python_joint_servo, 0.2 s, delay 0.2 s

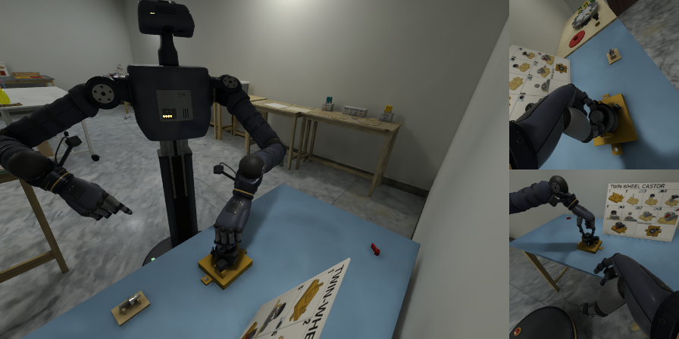R joints 1 63 -10 119 98 -58 4, 395 -213 147, -31 53 -79, 87 50 0, 45, tips 15 5 124, 15 88 125, 6 43 74, -10 40 66, -21 39 59. L joints 49 24 -52 87 55 -67 -7, 588 46 85, 0 1 -100, -61 79 1, 18, tips 15 -24 124, 15 -70 126, 6 -43 70, -10 -41 64, -22 -39 57. Torso joints 738. Base. Camera 1045 -106 549, -81 40 -44, 42 91 5
right.servo_j([0.025, 1.101, -0.167, 2.071, 1.714, -1.015, 0.075])
right.gripper.move(0.045)
right.move_thumb(0.015, 0.005, 0.124)
right.move_index(0.015, 0.088, 0.125)
right.move_middle(0.006, 0.043, 0.074)
right.move_ring(-0.010, 0.040, 0.066)
right.move_little(-0.021, 0.039, 0.059)
left.servo_j([0.849, 0.411, -0.899, 1.510, 0.957, -1.161, -0.129])
left.gripper.move(0.018)
left.move_thumb(0.015, -0.024, 0.124)
left.move_index(0.015, -0.070, 0.126)
left.move_middle(0.006, -0.043, 0.070)
left.move_ring(-0.010, -0.041, 0.064)
left.move_little(-0.022, -0.039, 0.057)
torso.move(0.738)
base.move(0.000, 0.000, 0.000)

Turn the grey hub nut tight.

right.servo_j([0.024, 1.101, -0.167, 2.071, 1.713, -1.014, 0.074])
right.move_middle(0.006, 0.044, 0.073)
left.servo_j([0.759, 0.278, -0.889, 1.636, 0.297, -1.461, 0.808])
left.move_thumb(0.015, -0.025, 0.124)
left.move_index(0.015, -0.069, 0.126)
left.move_middle(0.006, -0.043, 0.074)
left.move_ring(-0.010, -0.041, 0.065)
left.move_little(-0.021, -0.039, 0.060)
